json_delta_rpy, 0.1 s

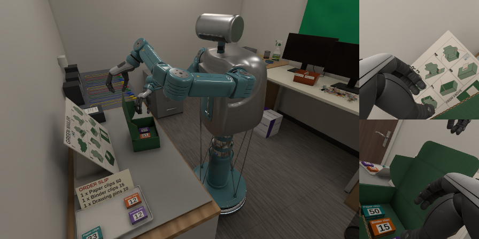R 495 -51 942, 9 50 -86, 68 60 42, 51, tips 14 14 124, 21 80 126, 4 80 125. L 600 60 1141, 18 1 -98, -97 -19 -18, 30, tips 15 -24 125, 21 -69 125, 4 -69 125. Base. Camera 486 932 1493, -17 -83 -54, -98 21 -1

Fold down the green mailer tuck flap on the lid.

{"left": {"position": {"x": 0.2, "y": -1.4, "z": -4.4}}}
